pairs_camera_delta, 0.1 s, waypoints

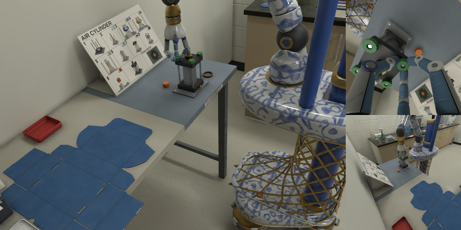R 18 -242 1278, 10 78 61, -89 -21 42, 18, tips 0 -17 146, 14 8 146, -14 10 146. Base. Camera 1580, -10 -78 -61

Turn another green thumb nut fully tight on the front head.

position x=+0 y=+0 z=+0 rotation rx=+1.6 ry=+13.1 rz=+10.2 grip=-14 thumb thumb_x=+0 thumb_y=+19 thumb_z=-10 index index_x=-22 index_y=-13 index_z=-15 middle middle_x=+21 middle_y=-14 middle_z=-13 | base forward=+0 left=+0 turn_left=+0.0
